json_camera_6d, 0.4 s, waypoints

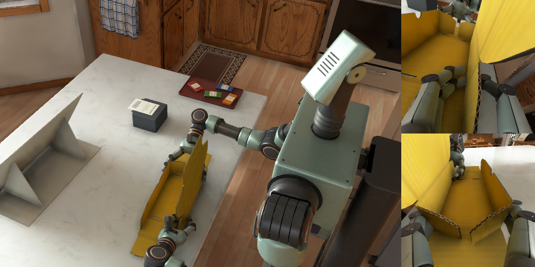R -65 149 1485, -27 87 -42, -96 -22 17, 126, tips 0 -81 142, 12 69 147, -12 67 147. L -56 292 1353, 30 -32 90, 95 2 -32, 9, tips 0 16 145, 12 -13 146, -12 -7 144. Base. Camera 2073, 4 -74 -67
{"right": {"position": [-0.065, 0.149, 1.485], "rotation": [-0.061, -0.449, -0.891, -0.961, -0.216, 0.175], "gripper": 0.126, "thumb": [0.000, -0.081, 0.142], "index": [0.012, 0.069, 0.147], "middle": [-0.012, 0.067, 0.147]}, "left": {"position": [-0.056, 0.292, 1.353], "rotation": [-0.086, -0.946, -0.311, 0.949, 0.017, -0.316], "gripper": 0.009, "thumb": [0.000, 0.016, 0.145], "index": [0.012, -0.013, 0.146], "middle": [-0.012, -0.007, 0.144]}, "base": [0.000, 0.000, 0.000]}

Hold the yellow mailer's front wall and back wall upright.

{"right": {"position": [-0.067, 0.152, 1.484], "rotation": [-0.060, -0.450, -0.891, -0.959, -0.223, 0.177], "gripper": 0.115, "thumb": [0.000, -0.056, 0.150], "index": [0.012, 0.054, 0.152], "middle": [-0.012, 0.037, 0.149]}, "left": {"position": [-0.054, 0.301, 1.358], "rotation": [-0.103, -0.949, -0.298, 0.944, 0.001, -0.329], "gripper": 0.017, "thumb": [0.000, 0.015, 0.145], "index": [0.012, -0.014, 0.146], "middle": [-0.012, -0.023, 0.149]}, "base": [0.000, 0.000, 0.000]}
